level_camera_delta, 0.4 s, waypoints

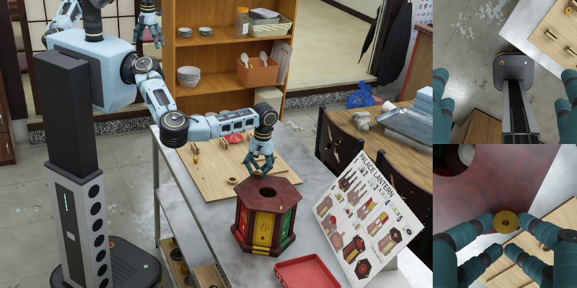R 191 915 1356, 0 100 0, -95 0 31, 20, tips 18 -17 131, 19 19 131, -19 7 128, -19 -10 128. L -267 684 1992, 0 100 0, 82 0 -57, 112, tips 19 66 131, 19 -66 131, -19 -66 131, -19 66 131. Base. Camera 1126, 2 52 86, 100 -5 0

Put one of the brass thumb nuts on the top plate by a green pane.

R512501484500628499485t501505499i500492498m500503501r500497501 L500500500 B500500500
